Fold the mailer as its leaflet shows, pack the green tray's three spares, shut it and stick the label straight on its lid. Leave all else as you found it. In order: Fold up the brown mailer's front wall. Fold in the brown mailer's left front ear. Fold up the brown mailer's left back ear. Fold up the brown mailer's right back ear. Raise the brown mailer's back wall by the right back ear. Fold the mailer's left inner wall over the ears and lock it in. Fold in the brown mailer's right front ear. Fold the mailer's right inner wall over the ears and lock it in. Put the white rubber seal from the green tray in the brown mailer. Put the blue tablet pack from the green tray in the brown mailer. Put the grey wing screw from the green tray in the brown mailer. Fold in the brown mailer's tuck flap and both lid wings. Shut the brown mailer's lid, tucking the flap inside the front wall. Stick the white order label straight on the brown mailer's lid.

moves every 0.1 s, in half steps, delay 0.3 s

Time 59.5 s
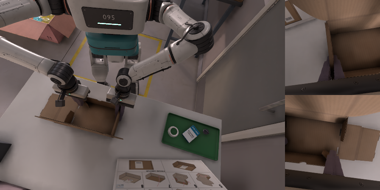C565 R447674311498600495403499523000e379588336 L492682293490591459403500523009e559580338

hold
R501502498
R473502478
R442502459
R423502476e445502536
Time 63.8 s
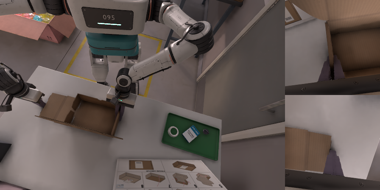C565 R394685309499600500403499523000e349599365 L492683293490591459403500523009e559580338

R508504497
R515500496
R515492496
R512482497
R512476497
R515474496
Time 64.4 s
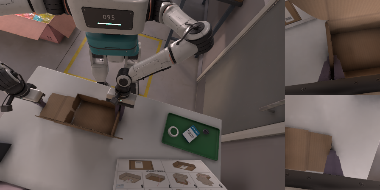C565 R395685309499600501403498523000e350599364 L492683293491591459403500523009e559580338

R516472494e504484497
R519470493
R523474493
R525480494500500496500
R528488493499500488500
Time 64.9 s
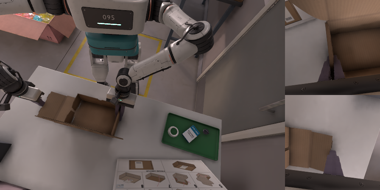C565 R396678308498600501403498523000e350596364 L492683293491591459403500523009e559580338

R530494492494500480500
R535494492485502462500
R542488491476504444500
R544480492470506439500
R546466493467508440520
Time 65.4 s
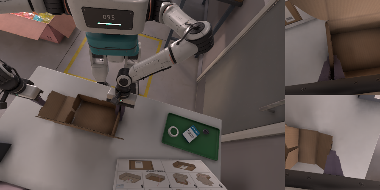C565 R401673307508600498403508523000e348597368 L493683293491591459403501523009e559580338

R546466496472508442500
R546470496482504449540
R549480499494496462540
R555490506503490470540
R562500505506488474527
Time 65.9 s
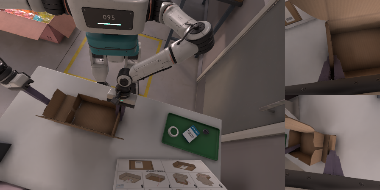C565 R415665305560574471427566518015e340607391 L492683293490591459403501524009e559580338

R567508504505488476500
R572510502503490484500
R572508502503492493500e514490449 Le495508496
R552502498e513486460
R529496496502500505497e506490478
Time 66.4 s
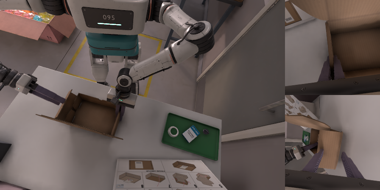C565 R432664306578559479443581514064e342606383 L492683293490591459403501524009e559580338

R514504498501506521500e510482480
R510514498500510538500e510468474
R506518496495514547497
R504520497492516549494
R502522496488518552500
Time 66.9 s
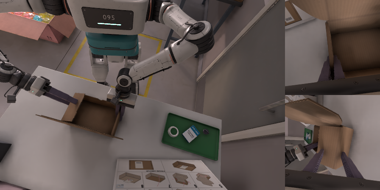C565 R440664306572566479436575516061e345601375 L492683293490591459403500524009e559580338

R500524496485518555497
R499522493485514555500
R499520493487510554495
R500522496492506549500
R498524499498502541496
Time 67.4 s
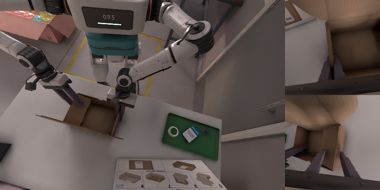C565 R441670306529588463410539521053e358587356 L492683293491591459403500523009e559580338

R496532500501500530500
R496538500505500518496
R496538500505500509500
R496534500502500505460
R495524502
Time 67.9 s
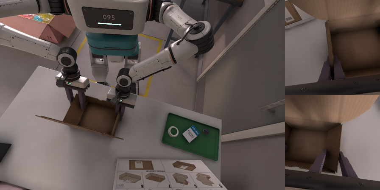C565 R441677306492591459403502523040e380582338 L492683293491591459403500523009e559580338

R500512500 L495514502499500502500
R502508501
R495508502
R495508502 L492514503
R492508503
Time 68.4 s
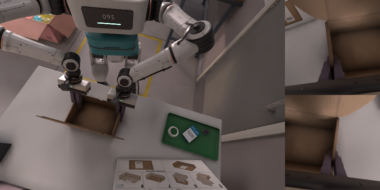C565 R438681306490591459403500523008e379584338 L493683293491591459403501523009e559580338

hold
hold
hold
R496508500502500501508 L498506499500500500525
L499500497
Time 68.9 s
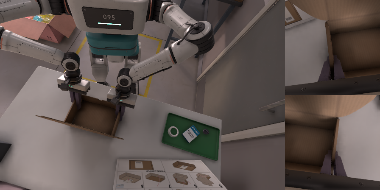C565 R438681306490590459403500523008e379584338 L492683293490591459403500523009e559580338

L500498496
L500494496
L499478497
L500456500
L500428500
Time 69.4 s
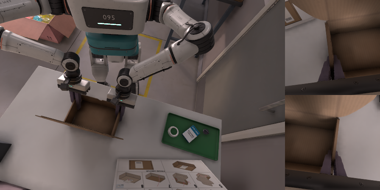C565 R438681306490590459403500523009e379584338 L492682293490591459403500524030e559580338

L496412500501500503497
L479422501505498509500e514468522
L462444501511496519500e510488511
L437472503517496530500e511516496
L419492503520494541497e510540483
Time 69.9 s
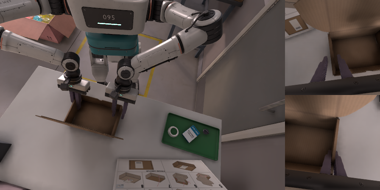C565 R438681306490590459403500523009e379584338 L489662293486591461403495522034e563571343

L411498504522492546500e510550480
L410498503524492547497
L410496503524494547500
L411494504522494546497
L412494502522494546500
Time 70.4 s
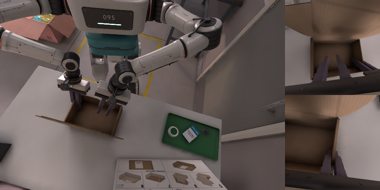C565 R438681306490590459403500523009e379584338 L469659294456587476410458512024e565581340

L412494502523494544497
L414496503522492542500
L418500505518494537497
L431510509509496522500
L451518510503498508497
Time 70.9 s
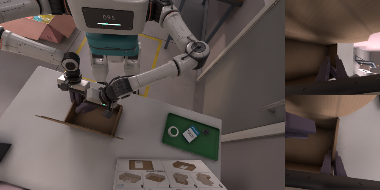C565 R438681306490590459403500523009e379584338 L445657295425565489435424494018e563601334

L473520505
L493518501500500500497
L501516498
L500520500500500500497
R497510501 L503530499
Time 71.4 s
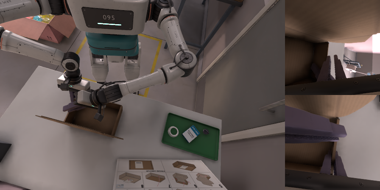C565 R438681306490590459403500523009e379584338 L434661297419557491444418489009e556608332

R497512501 L504538497501500498497
L505550498
R497512501503500499508 L506558496
Re504494500 L506564496
R497508501502500501510 L508572497
